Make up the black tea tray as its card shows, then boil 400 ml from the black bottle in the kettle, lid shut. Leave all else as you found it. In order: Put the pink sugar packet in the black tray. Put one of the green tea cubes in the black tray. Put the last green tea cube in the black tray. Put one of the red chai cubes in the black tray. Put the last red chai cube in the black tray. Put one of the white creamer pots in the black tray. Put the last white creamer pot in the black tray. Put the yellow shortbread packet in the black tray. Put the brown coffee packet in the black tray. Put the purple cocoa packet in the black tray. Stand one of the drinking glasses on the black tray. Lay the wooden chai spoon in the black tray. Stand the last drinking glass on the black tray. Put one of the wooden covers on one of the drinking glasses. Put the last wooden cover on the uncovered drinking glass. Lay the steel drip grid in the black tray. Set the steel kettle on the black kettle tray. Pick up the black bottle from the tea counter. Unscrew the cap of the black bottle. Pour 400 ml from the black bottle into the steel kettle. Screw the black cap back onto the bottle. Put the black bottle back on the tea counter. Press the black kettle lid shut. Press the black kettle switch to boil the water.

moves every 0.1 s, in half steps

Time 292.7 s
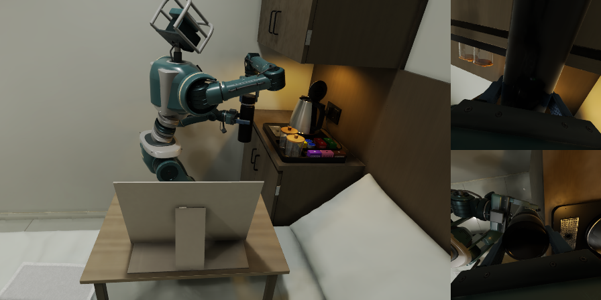C527 R539606611500600500596500529075e555559538 L545631611597499476524499597077e424656647

R498496501502384499500
R498496501502384499500
R499496502502384499500e502510501
R499496502502384501500
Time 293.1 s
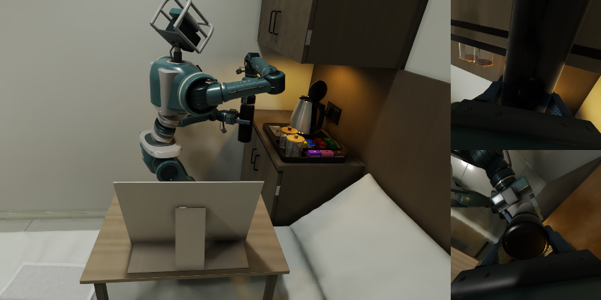C527 R539606611500600499542501591075e556563540 L545631611597499476524499597077e424656647

R498496501502386501500
R498496501502384501500
R498496501502384501500
R498496501502386501500e502508499
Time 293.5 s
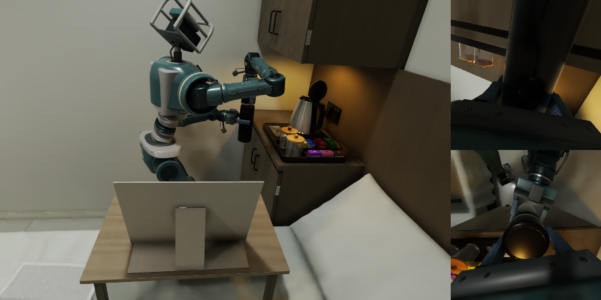C527 R539606611500600499462501593075e556566540 L545631611597500476524499597077e424656647

R498496501502394501500
R498496501502414501500e498484492
R500500500500442500500
R500498500500472500500
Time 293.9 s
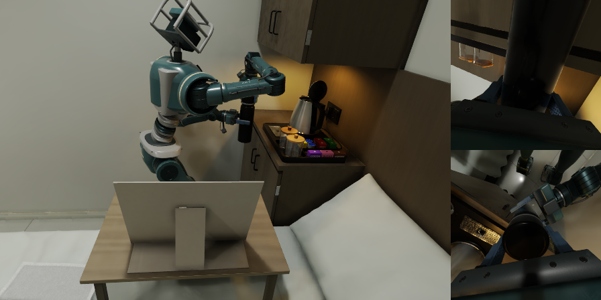C527 R539605611500600500415500553075e556564540 L545631611597500476524500597077e424655647

hold
hold
R498500499
hold
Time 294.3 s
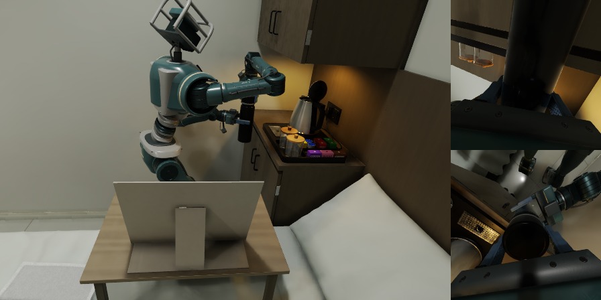C527 R539605611500600500413500550075e556565540 L545631611597500476524500597077e424655647

hold
hold
R500488500
R499476498
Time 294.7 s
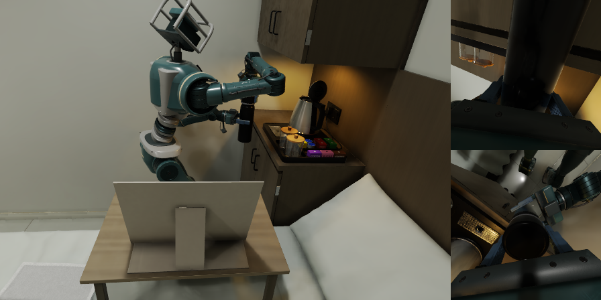C527 R539605611500600500414500550075e556564540 L545631611597500476524500597077e424655647

R499462496
R497456490e492462492
R499466473e491458473
R500482452e496476453
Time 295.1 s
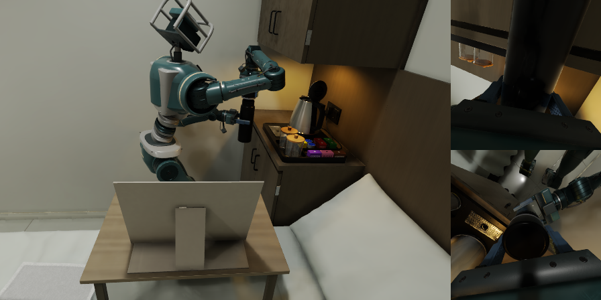C527 R539597608500600500413500550075e555558537 L545631611597500476524500597077e424656647

R502496427e500496430
R501500411
R501500401 L500488500502498499500
R500500399 L501476502502496499500
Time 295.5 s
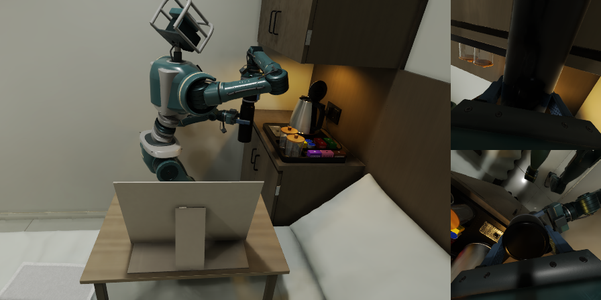C527 R539596591500600501414500550075e554559520 L545631611597501476524500597077e424656647

R500500407 L502452506504494499500
R500500419 L507436511508490498500
R501500442 L512412515511486495500
R501500463 L522404519514484496500
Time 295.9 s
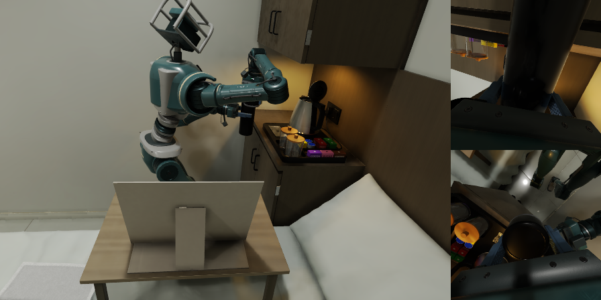C527 R540597574500600501414500550075e551563503 L547619613599501483517494598077e430656643

R500500484 L539404523515488496500
L557418527515492496500
L577436527517498493500
L592452528517502495500
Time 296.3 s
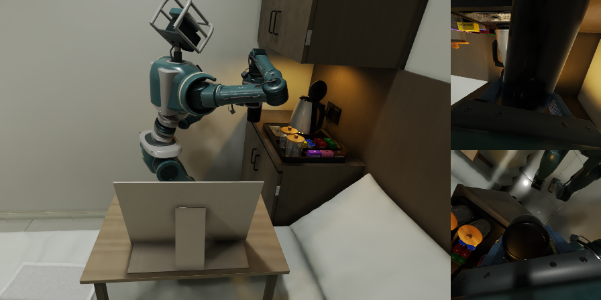C527 R540597572500600500414500550075e551563501 L558602618599500489511483598077e451652646

L599468530518506497500
L601474531518508497500
L603480531518508497500
L603478531518508497500
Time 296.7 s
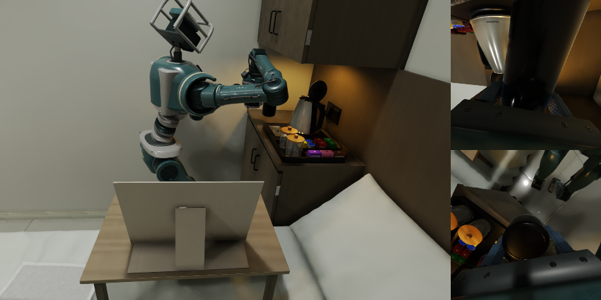C527 R540597572500600500414500550075e551563501 L579596624599499483516471594077e468640657

L603480529518508497500
L605480528522508496500
L606484518526506495500
L606488509530504494500
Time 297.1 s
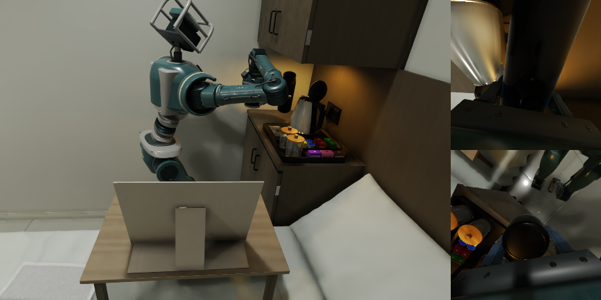C527 R540597572500600500414500550075e551563501 L602592628597499477520457588077e483622664

L604492495535504493500
L600496486537502490500
L582500483535500491500
L564502483530500494500
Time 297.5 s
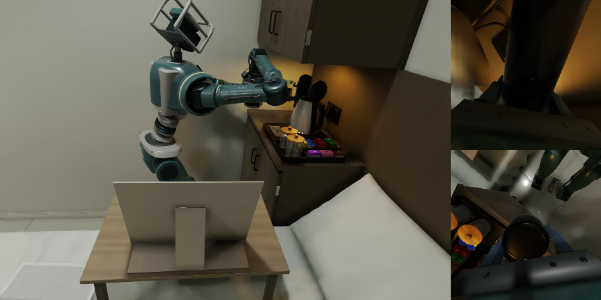C527 R540597572500600500414500550075e551563501 L621591625597499475519438576077e497601658

L541498491522498496500
L525492500515498496500
L511496503
L503494505503498497500
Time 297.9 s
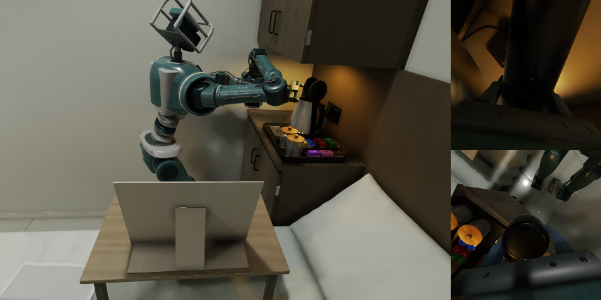C527 R540597572500600500414500550075e551563501 L629592623597500475518428567077e501589650

hold
hold
hold
hold
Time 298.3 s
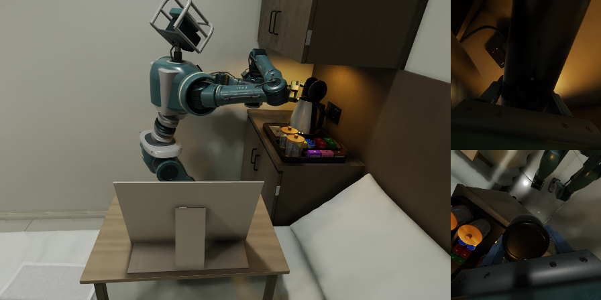C527 R540597572500600500414500550075e551563501 L629592623597500476517428567077e501590650

hold
hold
L498494501504500499500
hold
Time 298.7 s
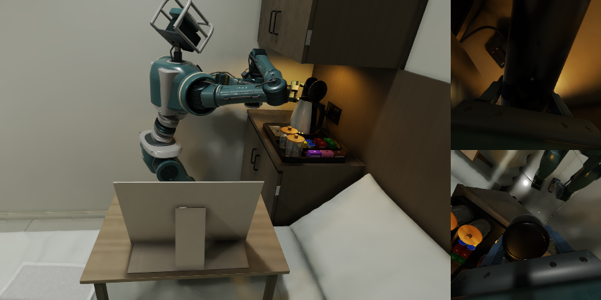C527 R540597572500600500414500550075e551563501 L629592623597500476517427567077e501590650

hold
hold
hold
hold
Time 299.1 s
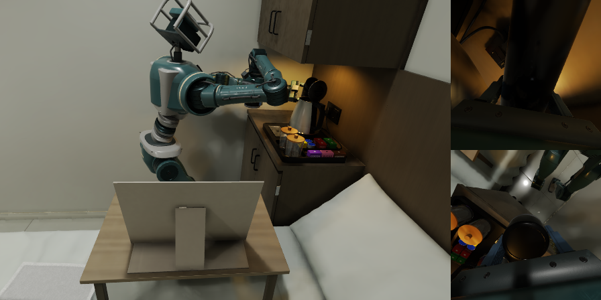C527 R540597572500600500414500550075e551563501 L629592623597500476517427566077e501590650

hold
hold
hold
L499494504514500496500
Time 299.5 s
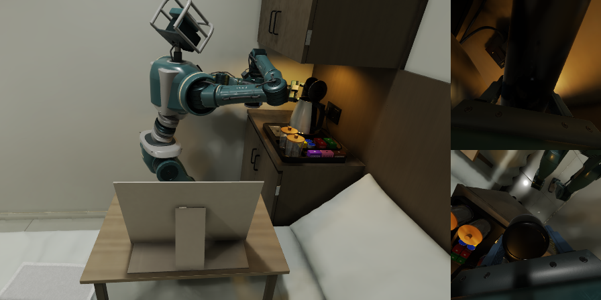C527 R540597572500600500414500550075e551563501 L629592623597500476517427566077e501590650

L500490508525500493500
L503484512531500492500
L502482508531502492500
L501478502531502492500
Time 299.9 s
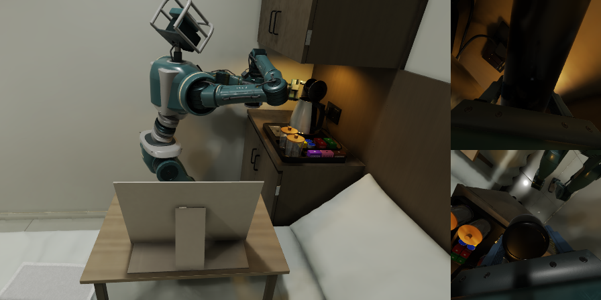C527 R540597572500600500414500550075e551563501 L630590625597500475513415551077e502587650

L498480501529500492500
L498480501529500492500
L498480501529500490500
L498482499523500492500
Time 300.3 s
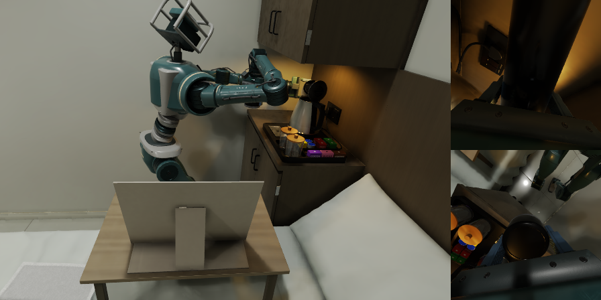C527 R540597572500600500414500550075e551563501 L629586625597500475508406533077e502585651

L498488499514500496500
L499492498508500498500
L500492500508500498500
L498492499508500498500
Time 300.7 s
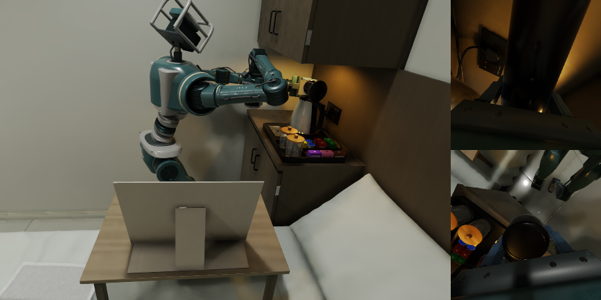C527 R540597572500600500414500550075e551563501 L630585625597500476507404526077e502584651

L498492499508500498500
L498494499508500498500
L499492498507500496500
L498492499505500497500
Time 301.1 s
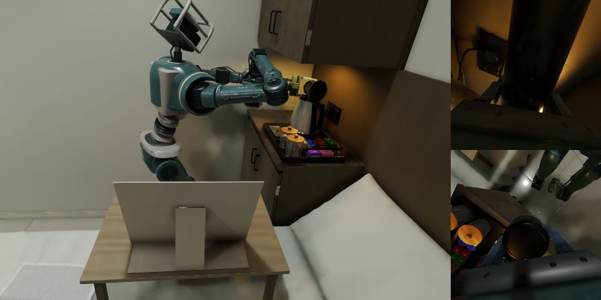C527 R540597572500600500414500550075e551563501 L629584625597500476505402521077e502584651

L498494499506500498500
L498494501506500498500
L500494500506500498500
L499494498
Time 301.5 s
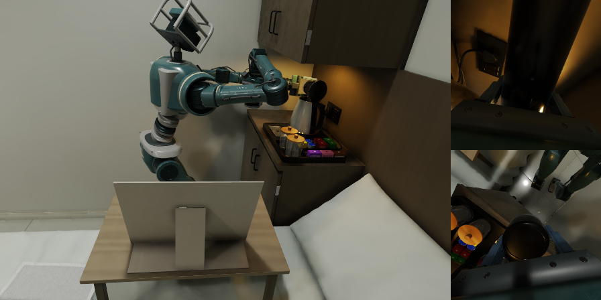C527 R540597572500600500414500550075e551563501 L629584625597500476505402518077e502583651

L498494499504500499500
L498494499506500498500
L498494501
L499494498503500497500
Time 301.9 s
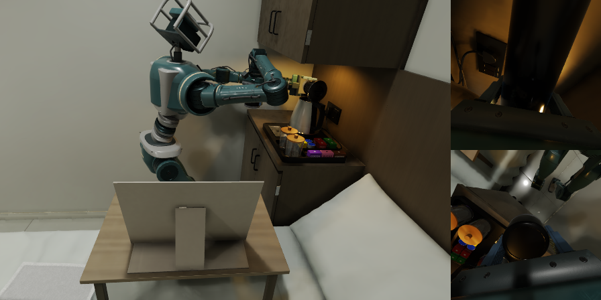C527 R540597572500600500414500550075e551563501 L629583624597500476504401516077e502583651

L499494498506500498500
L498494499506500498500
hold
L498496501504500499500
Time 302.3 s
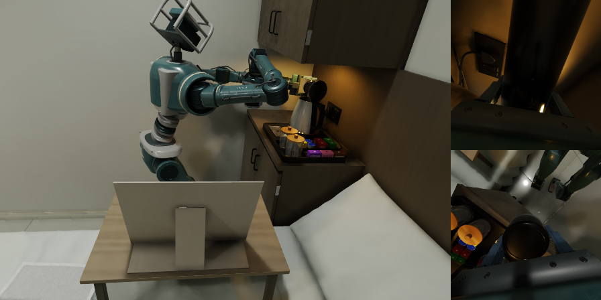C527 R540597572500600500414500550075e551563501 L629583624597500476504401513077e502583651

hold
L500502500490500503500
L501512504475500507500
L499520504467500509500
